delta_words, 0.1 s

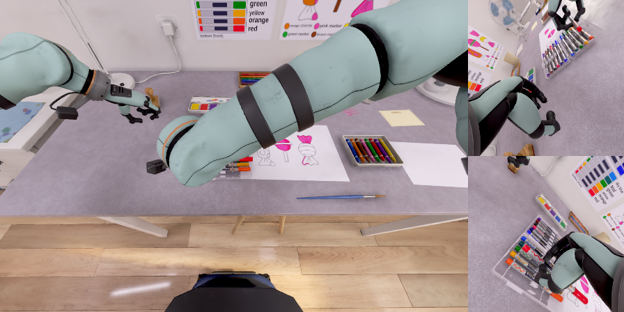R -52 341 216, 1 100 0, 8 0 100, 0, tips 15 29 91, 16 46 91, 6 38 53. L -247 318 332, -3 100 9, -94 1 -33, 10, tips 15 -23 90, 15 -56 91, 5 -36 62. Base. Head 0 33. Camera 390, 0 83 55, 100 0 0

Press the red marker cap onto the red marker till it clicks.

R down 1 away 1 tipaway 0 close 1t500507497i502493496m500500501 L down 1 away 1 tipaway 0 open 1t500501500i500500500m500500499 B477507500
